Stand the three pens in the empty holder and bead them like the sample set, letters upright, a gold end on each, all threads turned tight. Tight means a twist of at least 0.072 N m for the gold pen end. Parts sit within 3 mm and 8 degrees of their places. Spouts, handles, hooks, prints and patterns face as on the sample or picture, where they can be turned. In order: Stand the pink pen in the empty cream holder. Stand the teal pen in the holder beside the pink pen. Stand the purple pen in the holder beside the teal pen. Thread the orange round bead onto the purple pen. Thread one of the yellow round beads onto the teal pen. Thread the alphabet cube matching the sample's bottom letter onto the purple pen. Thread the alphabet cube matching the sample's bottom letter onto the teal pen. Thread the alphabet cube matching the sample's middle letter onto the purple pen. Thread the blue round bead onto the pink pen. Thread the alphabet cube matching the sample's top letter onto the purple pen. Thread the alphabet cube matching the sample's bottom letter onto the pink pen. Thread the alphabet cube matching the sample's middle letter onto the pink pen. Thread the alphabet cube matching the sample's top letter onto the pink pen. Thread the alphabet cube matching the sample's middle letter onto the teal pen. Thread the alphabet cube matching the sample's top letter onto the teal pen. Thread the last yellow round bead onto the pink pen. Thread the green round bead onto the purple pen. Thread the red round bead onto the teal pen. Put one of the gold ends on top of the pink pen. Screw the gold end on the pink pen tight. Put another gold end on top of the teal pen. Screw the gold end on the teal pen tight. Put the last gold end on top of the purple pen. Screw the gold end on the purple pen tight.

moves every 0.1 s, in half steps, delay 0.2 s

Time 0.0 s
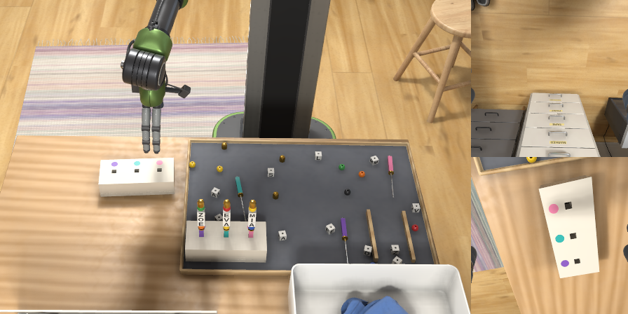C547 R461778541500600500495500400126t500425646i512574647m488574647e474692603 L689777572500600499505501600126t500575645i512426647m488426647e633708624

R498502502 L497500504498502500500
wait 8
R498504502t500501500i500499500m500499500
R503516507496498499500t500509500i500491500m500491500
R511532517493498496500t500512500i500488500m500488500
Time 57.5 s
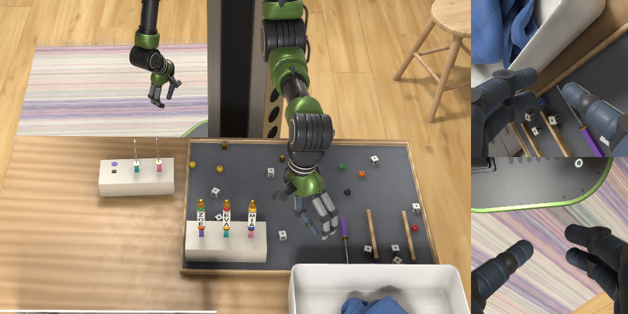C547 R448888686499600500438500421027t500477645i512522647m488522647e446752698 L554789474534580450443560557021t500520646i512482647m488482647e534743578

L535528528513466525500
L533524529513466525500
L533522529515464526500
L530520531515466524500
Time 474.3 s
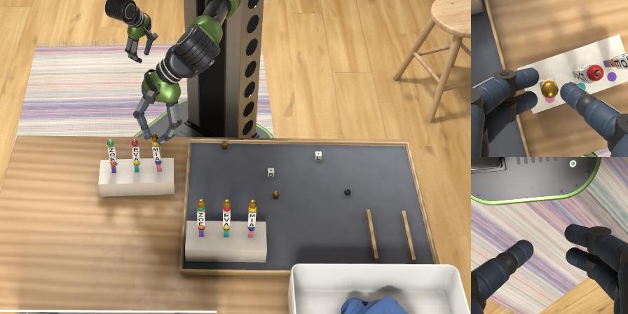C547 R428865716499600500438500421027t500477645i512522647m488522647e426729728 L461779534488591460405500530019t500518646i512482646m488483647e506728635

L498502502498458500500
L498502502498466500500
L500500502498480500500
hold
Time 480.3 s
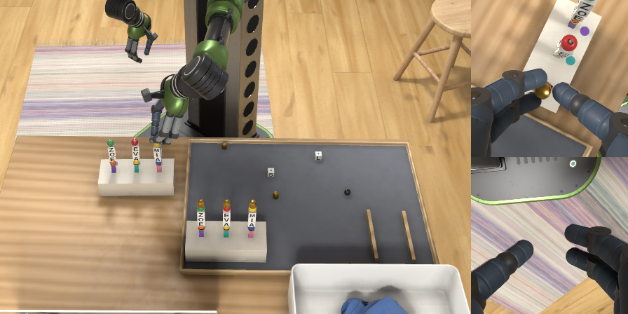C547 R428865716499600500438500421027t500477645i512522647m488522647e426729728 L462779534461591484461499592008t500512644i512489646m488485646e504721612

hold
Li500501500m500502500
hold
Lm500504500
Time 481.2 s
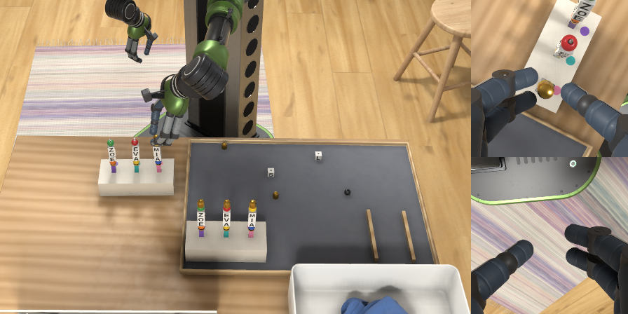C547 R428865716499600500438500421027t500477645i512522647m488522647e426729728 L462779534461590484461499592020t500519645i512482647m488482646e504721612

L498498502510470490500
L498496500513464488500
L496494501515462489500
L496494501515460489500
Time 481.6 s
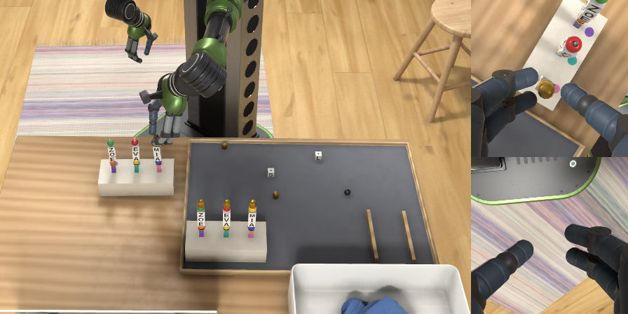C547 R428865716499600500438500421027t500477645i512522647m488522647e426729728 L462779534466593483450498587020t500519645i512482647m488482646e503722614

L498494502515460489500
L498496500515460489500
L498496502515460489500
L496496499515460489500
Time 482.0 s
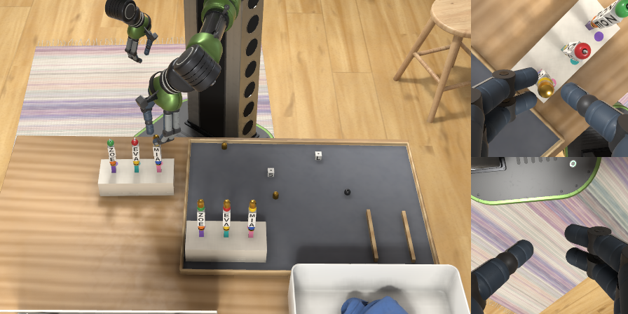C547 R428865716499600500438500421027t500477645i512522647m488522647e426729728 L461778534478596485430495571020t500519645i512482647m488482646e503722615

L498494500513460488500
L498494500513460488500
L498496502515460489500
L496496501515462489500
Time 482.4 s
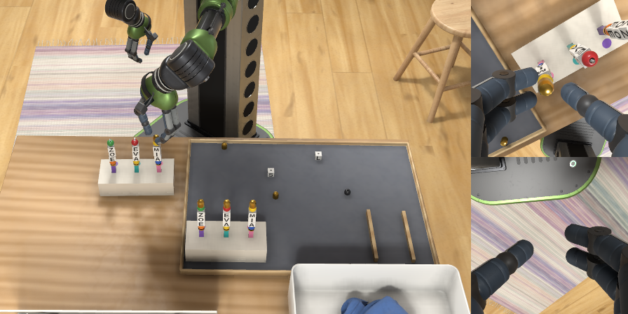C547 R428865716499600500438500421027t500477645i512522647m488522647e426729728 L461777534488599489414495551020t500519645i512482647m488482646e501722615

L496496499512464490500
L498496500510472492500
L498498500508480493500
L500498500503488496500
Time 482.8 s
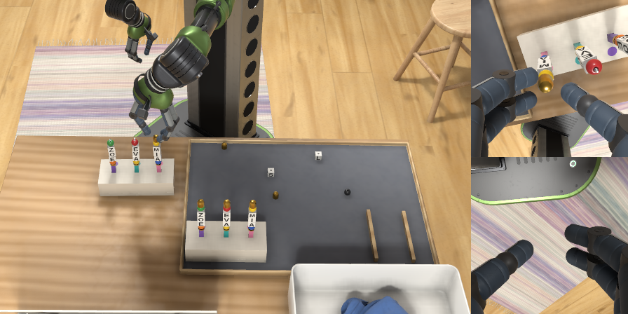C547 R428865716499600500438500421027t500477645i512522647m488522647e426729728 L461776534497600497404498528020t500519645i512482647m488482646e500722614

hold
hold
hold
L500490502
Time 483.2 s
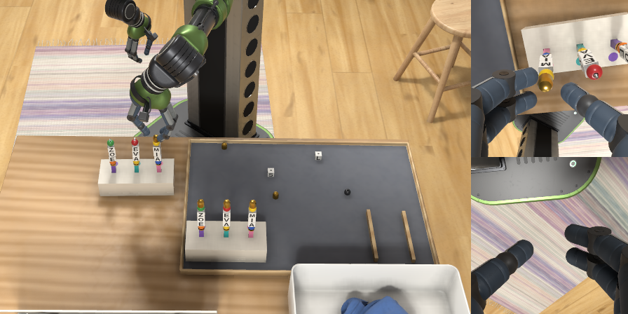C547 R428865716499600500438500421027t500477645i512522647m488522647e426729728 L460776533500600500402500519020t500519645i512482647m488482646e500722614

L503478505
L514472513
L530478525
L551506539502502500500
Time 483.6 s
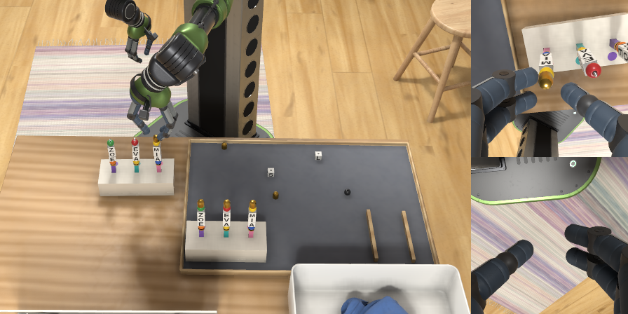C547 R428865716499600500438500421027t500477645i512522647m488522647e426729728 L461774534500600499402500519020t500519645i512482647m488482646e500722614

L567536551
L578558557
L580566558500502500500
L581568560
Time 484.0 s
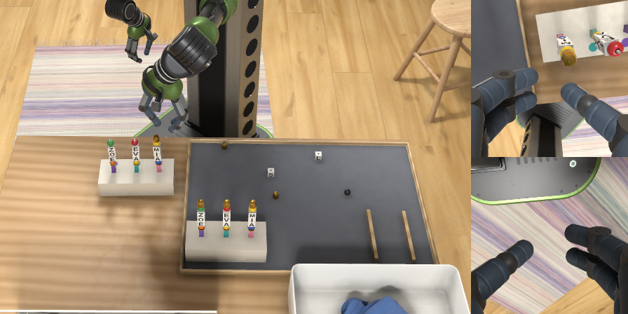C547 R428865716499600500438500421027t500477645i512522647m488522647e426729728 L468774539500600500402500520020t500519645i512482647m488482646e503724620

L579568560
L579566561500502498500
L579566560
L576564557
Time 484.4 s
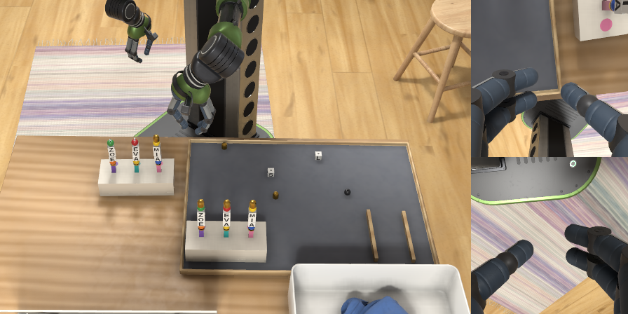C547 R428865716499600500438500421027t500477645i512522647m488522647e426729728 L483786550499600500402499520020t500519645i512482647m488482646e508727632

L569560551500502500500
L549552539
L528544522
L511528508
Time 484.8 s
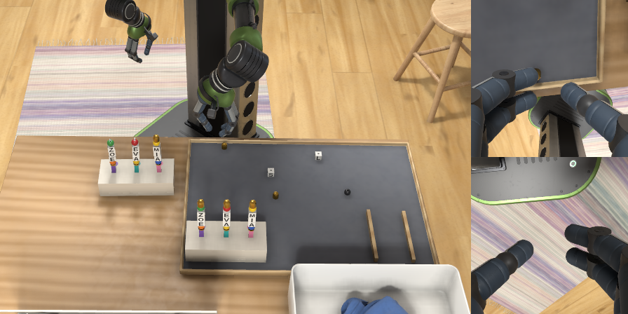C547 R428865716499600500438500421027t500477645i512522647m488522647e426729728 L497797559500600500402500521020t500519645i512482647m488482646e510729641

hold
hold
hold
L500514502
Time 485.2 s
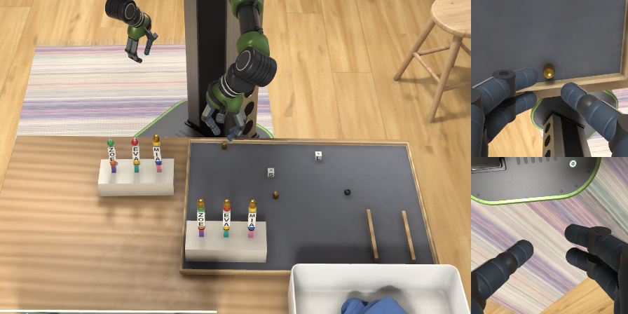C547 R428865716499600500438500421027t500477645i512522647m488522647e426729728 L501803562500600500402500522020t500519645i512482647m488482646e510729642

L500528502t500497499i500503499m500502499
L498542502t500499500i500502500m500502500
L498548500t500497499
L498546502t500495498i500504499m500504499
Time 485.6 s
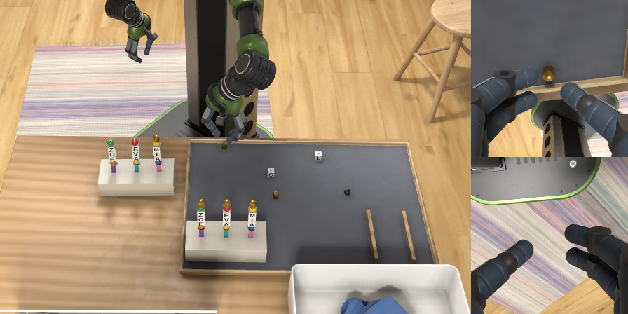C547 R428865716499600500438500421027t500477645i512522647m488522647e426729728 L501806562500600500402500522018t500518645i512483646m488483646e510729641

L500538502t500501500i500499500m500499500
L500522502t500502501i500499500m500500501
Li500499501m500499501
Lt500501501
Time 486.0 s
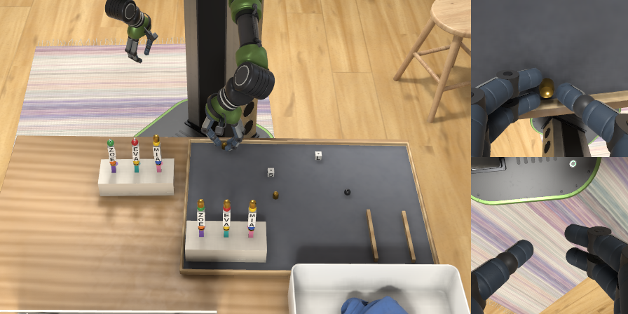C547 R428865716499600500438500421027t500477645i512522647m488522647e426729728 L500813562500600500402500522014t500515644i512485646m488485646e510729639

Lt500497500i500503500m500504500
Lt500495500i500505500m500505500
Lt500495500i500505500m500505500
Lt500495500i500505500m500505500
Lt500495500i500505500m500506500
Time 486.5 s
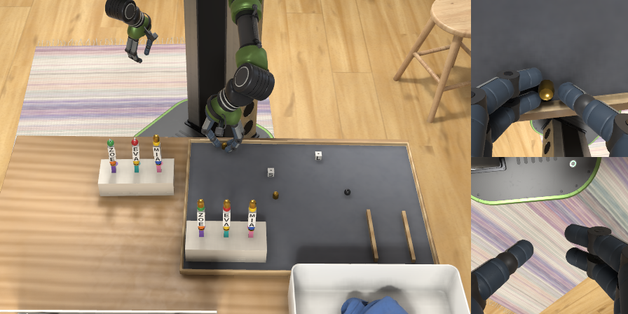C547 R428865716499600500438500421027t500477645i512522647m488522647e426729728 L500814562500600500402500522012t500515645i512486647m488486647e510728639

Lt500501500i500505500m500501500
Li500505500m500500499
Lt500497498i500501499m500504498
Lt500492497i500502498m500506498
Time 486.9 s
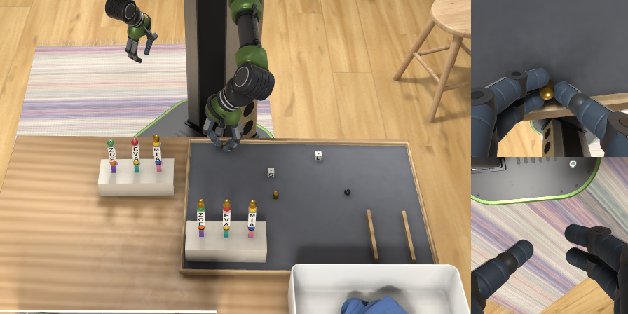C547 R428865716499600500438500421027t500477645i512522647m488522647e426729728 L500814562500600500402500522005t500512646i512491647m488489648e510728639

Lt500491497i500502498m500507498
Li500503499
L502502500t500494498m500508497
hold
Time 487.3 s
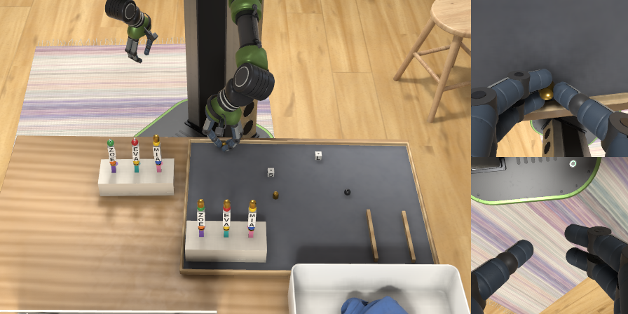C547 R428865716499600500438500421027t500477645i512522647m488522647e426729728 L500814562500600500402500522003t500511645i512494645m488489647e510728639

hold
hold
hold
L500486502
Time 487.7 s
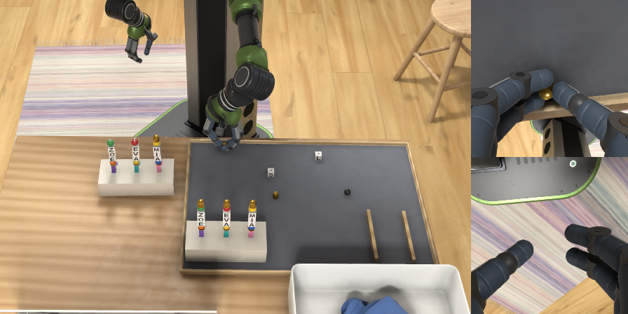C547 R428865716499600500438500421027t500477645i512522647m488522647e426729728 L500814562500600500402500522002t500511645i512494646m488489647e510728638

L496468499500496500500
L479452492500484500500
L459444481500472500500
L441442471498464500500
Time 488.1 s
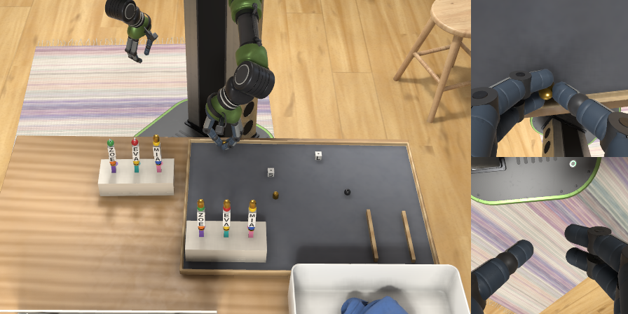C547 R428865716499600500438500421027t500477645i512522647m488522647e426729728 L500811562500600500402500521002t500511645i512494646m488489647e510729639

L430442465498458500500
L426444462500456500500
L425446460500456500500
L425446460500456502500
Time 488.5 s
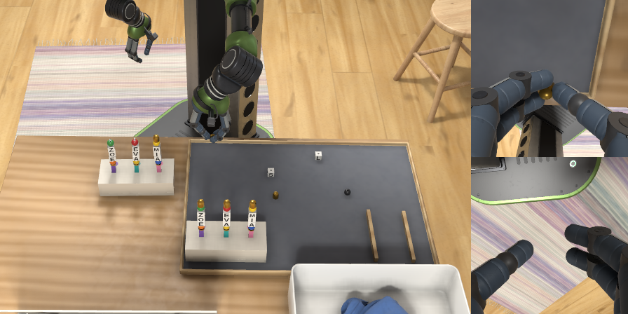C547 R428865716499600500438500421027t500477645i512522647m488522647e426729728 L491801557501600500400501501002t500511645i512494646m488489647e509729642

L424446462498456502500
L424446462498456502500
L422444461500456500500
L422444461500456500500
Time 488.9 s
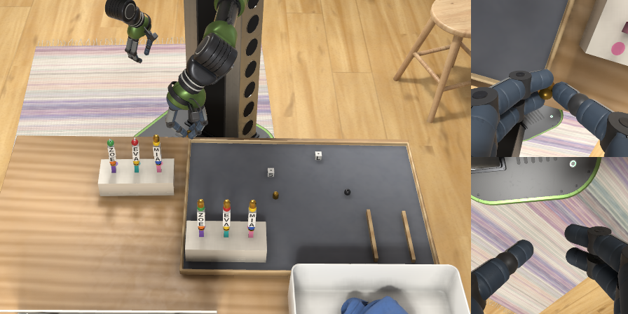C547 R428865716499600500438500421027t500477645i512522647m488522647e426729728 L477791550501600500404501473002t500511645i512494646m488489647e507729639

L422444461500456502500
L424444462498456502500
L424446462498456502500
L426450462498458502500
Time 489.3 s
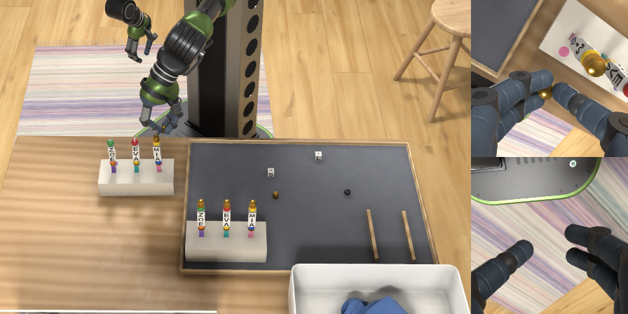C547 R428865716499600500438500421027t500477645i512522647m488522647e426729728 L463780543501600500415501448002t500511645i512494646m488489647e504728634

L432460465500460502500
L450486475500468500500
L472510486500478500500
L491518496500488500500
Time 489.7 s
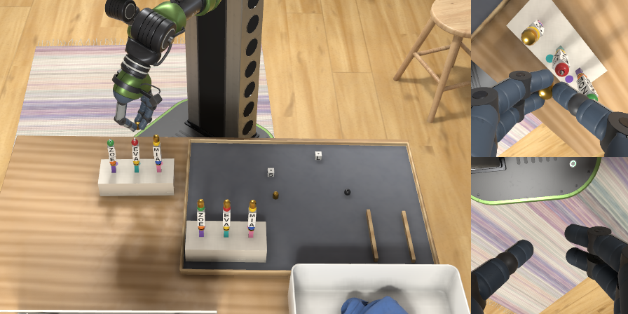C547 R428865716499600500438500421027t500477645i512522647m488522647e426729728 L449771536500600500431500427002t500511645i512494646m488489647e498725626

hold
hold
hold
L504502503
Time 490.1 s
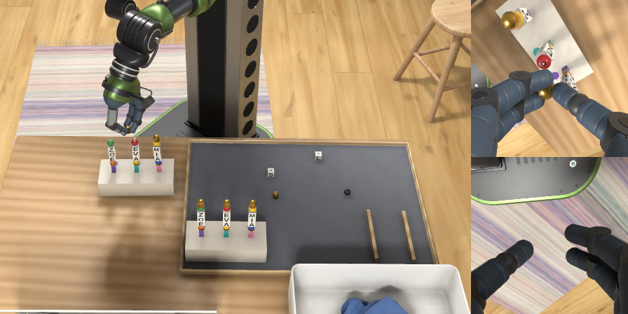C547 R428865716499600500438500421027t500477645i512522647m488522647e426729728 L445773534501600500439500421002t500511645i512494646m488489647e496724624

L506504501500500502500i500501500m500509497
L510506500499500504500
L512508500
L512508500499500504500
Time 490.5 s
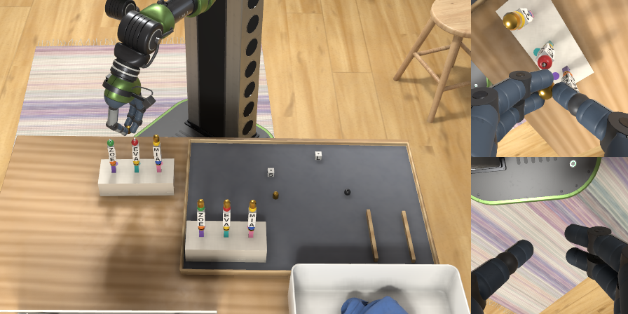C547 R428865716499600500438500421027t500477645i512522647m488522647e426729728 L446773534500600500439500421002t500511645i512494646m488489647e496725624

L513508499499500504500
L513508499499500504500
L510508500499500504500
L508510502
